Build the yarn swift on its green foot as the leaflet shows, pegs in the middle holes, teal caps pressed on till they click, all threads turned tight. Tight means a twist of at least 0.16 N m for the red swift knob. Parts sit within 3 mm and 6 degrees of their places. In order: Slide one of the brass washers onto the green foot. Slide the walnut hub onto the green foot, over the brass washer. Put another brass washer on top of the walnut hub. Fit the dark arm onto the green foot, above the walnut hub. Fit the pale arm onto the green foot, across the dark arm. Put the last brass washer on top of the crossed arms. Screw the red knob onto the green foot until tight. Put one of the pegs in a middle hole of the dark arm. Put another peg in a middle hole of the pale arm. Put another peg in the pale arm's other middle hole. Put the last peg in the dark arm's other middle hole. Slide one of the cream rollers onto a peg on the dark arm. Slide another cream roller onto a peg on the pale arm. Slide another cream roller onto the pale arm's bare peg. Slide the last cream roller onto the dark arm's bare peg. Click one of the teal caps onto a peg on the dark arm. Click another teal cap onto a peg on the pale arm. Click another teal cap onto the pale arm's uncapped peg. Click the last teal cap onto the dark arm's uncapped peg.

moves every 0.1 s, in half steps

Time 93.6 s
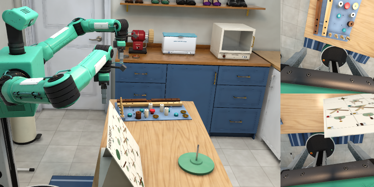C522 R461637570501600500515500401110e441597482 L473624689500600500515500401110e405585745

R503504500 L503504500
R503498500 L503498500
R504484501e489474492 L504484501e480474510
R503468502e489456492 L504468501e480456510
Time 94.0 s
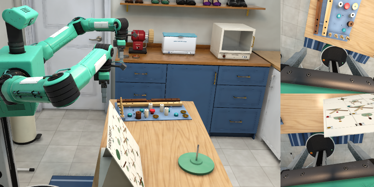C522 R461634570501600500515500401110e441596482 L473621689500600500515500401110e405584745

R502456501e489446492 L503456500e480448510
R502452501e489446492 L502452501e481448508
R504452501e489446492 L504452501e481448508
R504458501e489448492 L504458501e480448510
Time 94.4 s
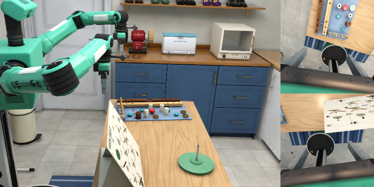C522 R461623570501600500515500401110e441586483 L473610689500600500515500401110e405574745

R504460501e487450490 L504460501e480450510
R504462501e487452490 L504462501e480452510
R502464501e487454490 L504466501e480454510
R502472501e488456489 L504472501e480456513
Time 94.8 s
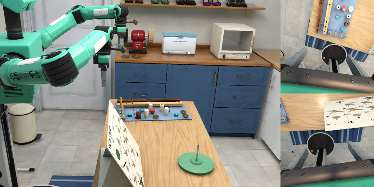C522 R461615570501600500515500401110e441577483 L473602689500600500515500401110e405566745

R503486502e488466489 Le480466513
hold
hold
hold
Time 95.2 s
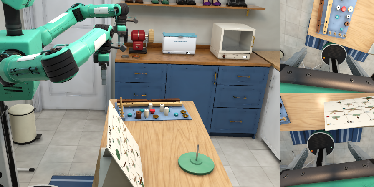C522 R461614570501600500515500401110e441574483 L473601689500600500515500401110e405563745

L503498500
R503500500
B501499504
B503498514
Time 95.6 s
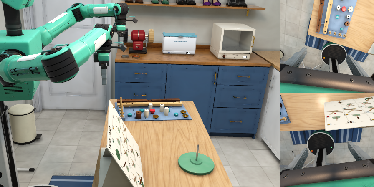C522 R462614571501600500516500401110e442574483 L472601690500600500516500401110e404562745

B505496526
L506504502 B507494537
B510492547
B512491557
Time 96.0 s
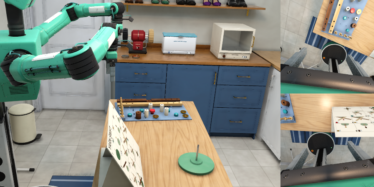C522 R469614583501600500527500404110e457574492 L465601703500600500527500404110e393563749

B514490566
B518489575
B518488577
B516487578
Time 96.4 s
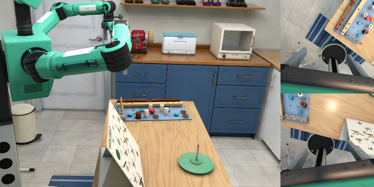C522 R479614609501600500548500412110e484575512 L449601725500600500547500412110e370561753

B515487578
B515488578
B515489576
B515490572
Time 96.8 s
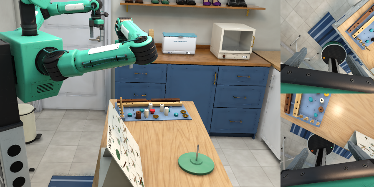C522 R481614636501600501566500425110e509575542 L426601742500600500566500425110e343561751

B514490566
B512491559
B509492548
B507494538
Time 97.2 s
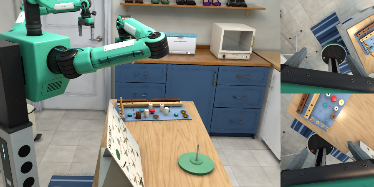C522 R480614655501600501577500437110e524575569 L409601750500600500577500437110e323561746

B505496527
B503498516
hold
hold
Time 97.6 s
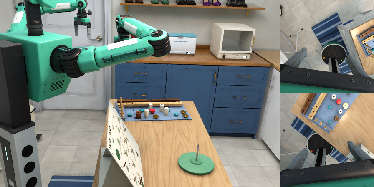C522 R479614660501600501580500440110e527575579 L404601753500600500580500440110e317561744

hold
hold
hold
hold
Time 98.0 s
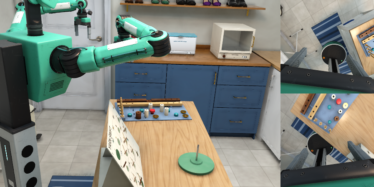C522 R479614659501600501580500440110e527575578 L404601752500600500580500440110e317561744

R517520500500510500460
R530536500500520500460
R540552500500528500460 L506502499
R549560502500532500464 L506502499
